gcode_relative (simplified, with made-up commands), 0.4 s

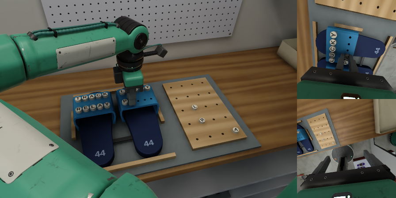R 489 -185 399, 0 0 -100, 0 -100 0, 110. L 566 267 96, 0 0 -100, -100 -10 0, 15. Camera 75 304 565, 71 -13 -69, -15 -99 3

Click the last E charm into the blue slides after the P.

T1 G91 G1 X0.0 Y-0.4 Z0.0
T2 G91 G1 X-0.1 Y-0.7 Z-2.9 A0.0 B0.0 C0.0 S28.3
